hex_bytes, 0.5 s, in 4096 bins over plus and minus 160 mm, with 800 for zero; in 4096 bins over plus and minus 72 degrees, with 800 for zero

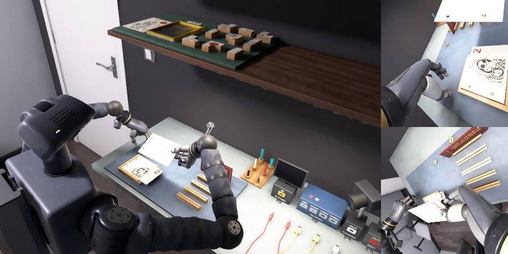R -45 792 946, -86 26 43, 38 90 22, 0, tips 15 43 123, 24 54 125, 7 54 125, -10 43 56, -22 41 51. L -220 900 1143, 0 100 0, -99 0 -11, 32, tips 15 -23 125, 24 -70 125, 6 -70 125, -10 -40 67, -21 -39 59. Base. Camera 1002, 2 57 82, 100 -3 0

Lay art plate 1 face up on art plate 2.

7A6841B4B8357BDA0DFF4800800800800800800800800800800800800800800800800800800800800800A99800800800800800800800800800800800800800800800800800800
